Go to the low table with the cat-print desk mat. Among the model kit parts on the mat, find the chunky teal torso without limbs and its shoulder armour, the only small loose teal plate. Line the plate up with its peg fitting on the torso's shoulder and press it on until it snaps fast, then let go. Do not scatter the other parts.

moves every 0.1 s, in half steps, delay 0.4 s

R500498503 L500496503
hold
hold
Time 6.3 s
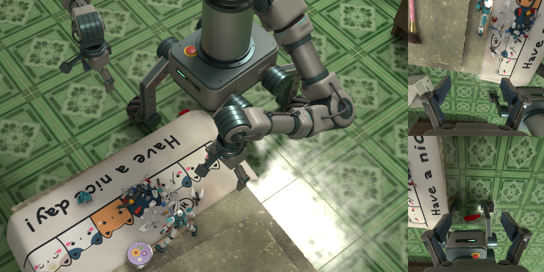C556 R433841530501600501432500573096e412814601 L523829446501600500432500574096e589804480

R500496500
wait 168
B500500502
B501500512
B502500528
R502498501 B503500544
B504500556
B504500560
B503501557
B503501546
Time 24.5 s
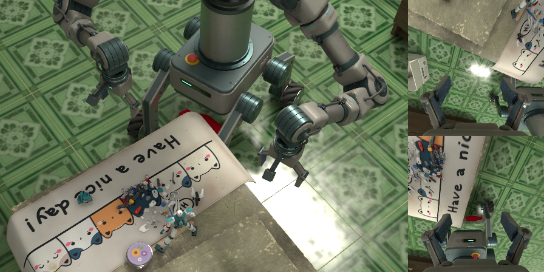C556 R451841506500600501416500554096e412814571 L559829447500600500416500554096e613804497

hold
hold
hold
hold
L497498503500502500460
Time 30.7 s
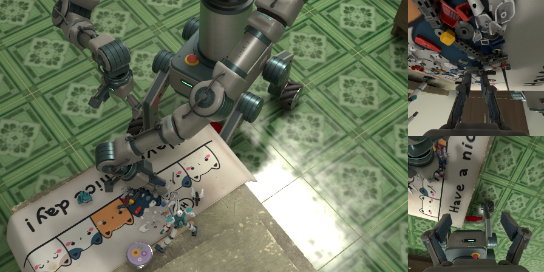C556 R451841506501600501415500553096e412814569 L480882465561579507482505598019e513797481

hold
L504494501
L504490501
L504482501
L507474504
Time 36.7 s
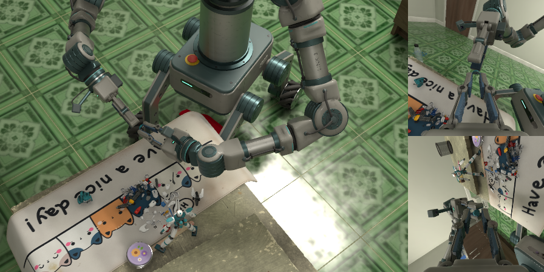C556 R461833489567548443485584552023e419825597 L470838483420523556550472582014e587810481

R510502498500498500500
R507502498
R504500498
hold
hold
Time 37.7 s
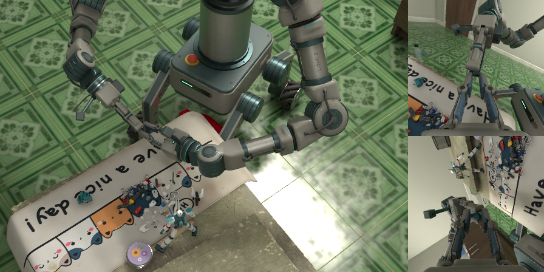C556 R464835486571546447484584552023e420825593 L470838483420523556550472582014e587810481

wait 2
L500498503500500500515
L500498503500500500510
hold
L499496502
R492496504 L505498497
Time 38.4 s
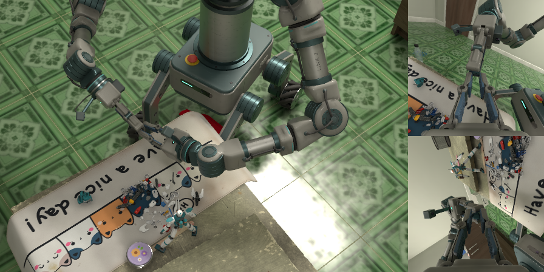C556 R464835486571546447484584552016e420825593 L470838483420523556550472582014e587810481

R481492507502500504500 L518504491
R466500500508502512500 L537504481
R452518483518504525500 L554498470e531480497
R442534467526508537500 L564490465e539472494
R441542455530510546500 L564482465
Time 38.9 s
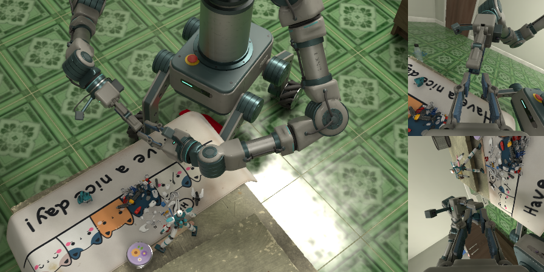C556 R463835487571547447484584552016e420825594 L471838483420523556550472582024e587810481

R442546451531510547500 L552482473
R440546450531510547500 L534484481
R442548451533510548500 L518490491
R443546450533510548500 L507494498
R443544450533508548500
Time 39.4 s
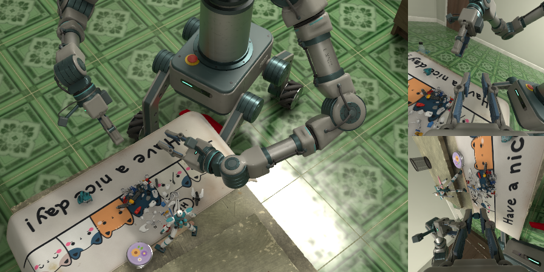C556 R449843479550575456465563569016e413819583 L486837474420523556549472582024e597804481

R443544452531508547500
R450548460525508542500
R465556470518506531500
R482552485510502519500
R494540495
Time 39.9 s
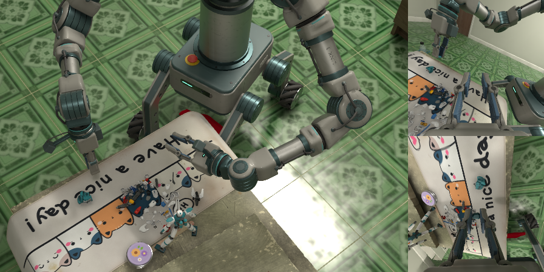C556 R433857464508598482452520585016e415809556 L490835472420523556550472582024e600802481

R500524503499500502500
hold
hold
hold
hold
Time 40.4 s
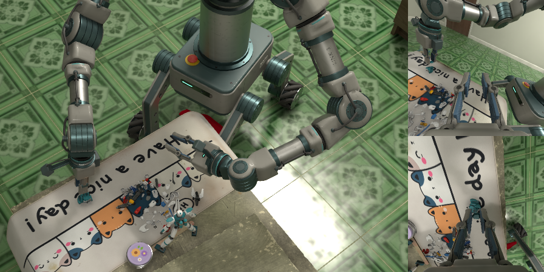C556 R426871459488599494453499588016e424803541 L490835472420523556550472582024e600802481

R502502501
R503506500
R504508498
R504512498500500503500
R504514498
R506512500
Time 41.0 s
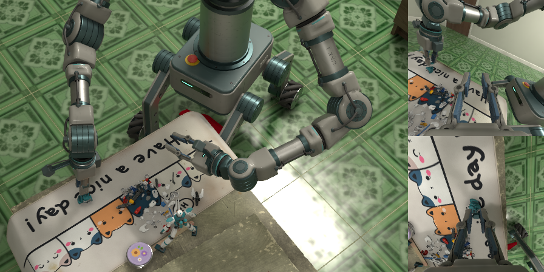C556 R426872459488599494453500588016e425804541 L490835472420523556550472582024e600802481

R502508501
R500504503
hold
hold
hold
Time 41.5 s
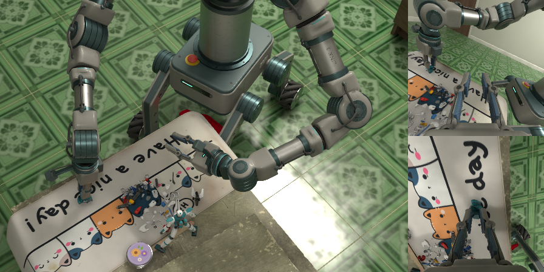C556 R427876458487599494453499588016e428804539 L490835472420523556550472582024e600802481

R502498501
R502500501
R500500503
R500502503
R500502503
R500500503
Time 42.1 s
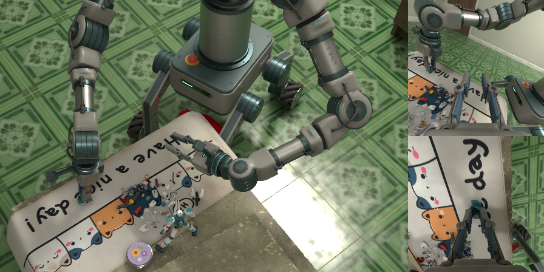C556 R427877458487599494453499588016e429804539 L490835472420523556550472582024e600802481

R500500503
R500500503
R500500503
hold
R499500504
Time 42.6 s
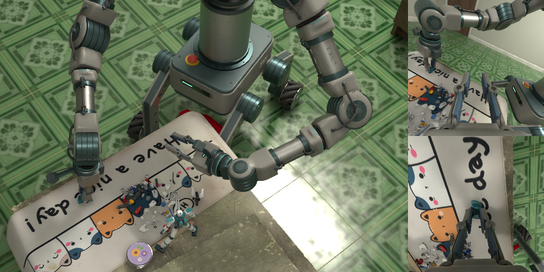C556 R427879458487599494453499588016e429804539 L490835472420523556550472582024e600802481

hold
R497498503
R497494503
R499492504
R500490503
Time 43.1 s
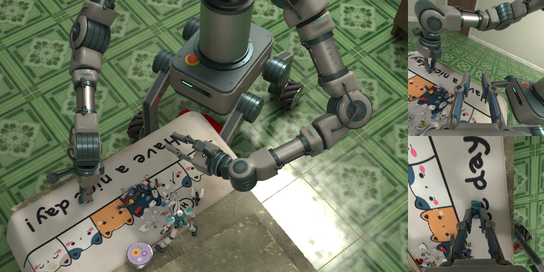C556 R428879458487599494453499588016e430804539 L490835472420523556550472582024e600802481

hold
hold
hold
R500498503
R500500503
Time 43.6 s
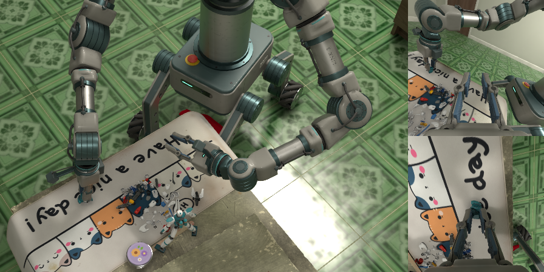C556 R428878458487599494453499588016e429804539 L490835472420523556550472582024e600802481

R500500503
hold
R500498503
R500498503500500500515
R500496503500500500508
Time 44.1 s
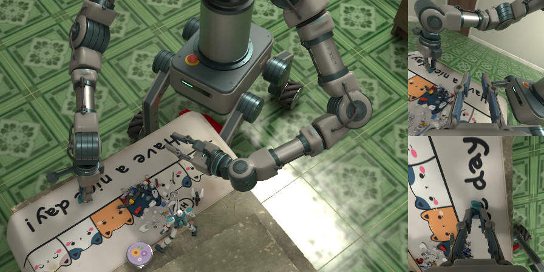C556 R427878458487599494453499588016e429804539 L490835472420523556550472582024e600802481

R499496502
hold
hold
R500490503
R500478503
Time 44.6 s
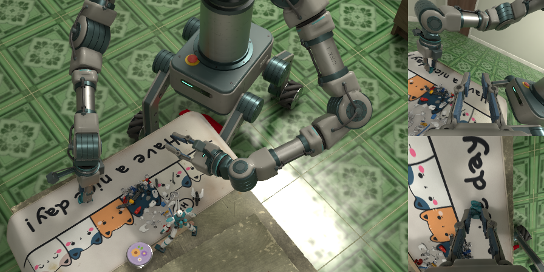C556 R428879458487599494453499588028e430804539 L490835472420523556550472582024e600802481

R500456506e480490502
R498434512
R490422528
R484422544
R480426551
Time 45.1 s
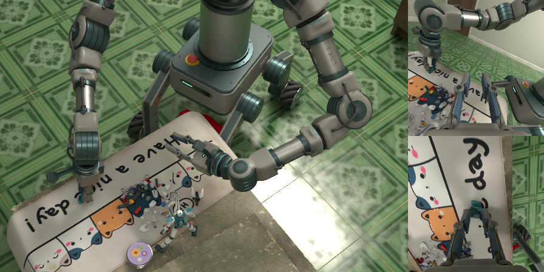C556 R427877458487599494453499588024e429804539 L490835472420523556550472582024e600802481

R482436550
R485454540
R491470526
R496484515
hold
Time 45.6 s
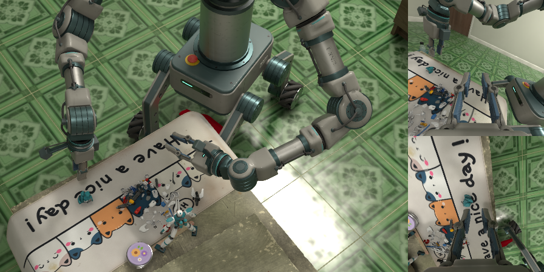C556 R425858466486599493453499588024e416804548 L490835472420523556550472582024e600802481

hold
hold
hold
hold
hold
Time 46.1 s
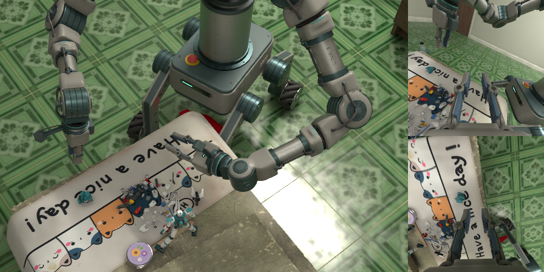C556 R422851472487599494453499588024e411804553 L490835472420523556550472582024e600802481

hold
hold
hold
hold
hold
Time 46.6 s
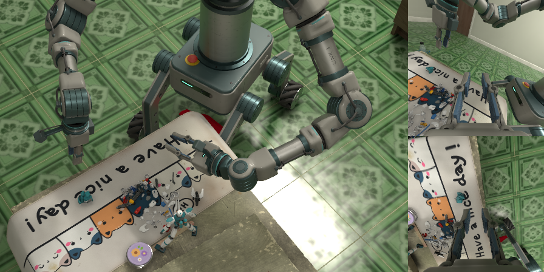C556 R422851472487599494453499588024e412804553 L490835472420523556550472582024e600802481

hold
hold
hold
hold
hold
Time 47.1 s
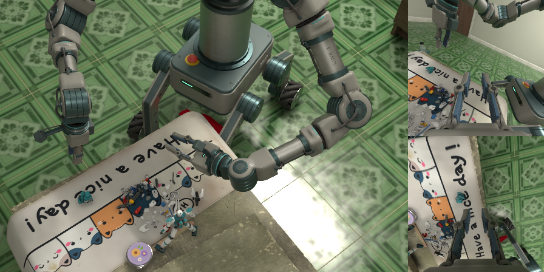C556 R422851472487599494453499588024e412804553 L490835472420523556550472582024e600802481

done
